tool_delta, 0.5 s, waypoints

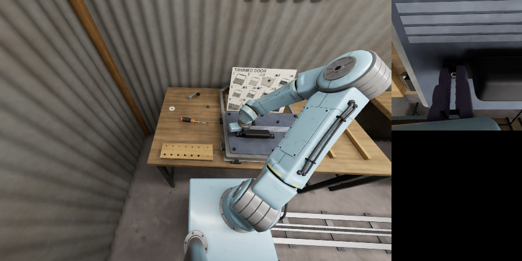R 260 646 433, -1 100 0, 99 0 15, 8. Base. Head 0 55. Camera 741, 0 82 57, 100 0 0

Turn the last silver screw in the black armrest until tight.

R497499500500500589492
